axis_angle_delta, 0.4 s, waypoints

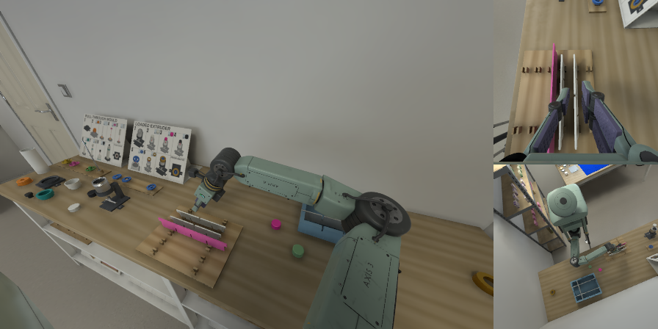R 537 399 927, -4 53 -85, 100 8 0, 21. Base. Camera 235 42 1369, 75 40 -53, 47 -88 0

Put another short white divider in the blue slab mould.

position: 0.2 0.6 -6.6; rotation: 0.10 -0.19 0.98 1.6
base: 0.0 0.0 0.0
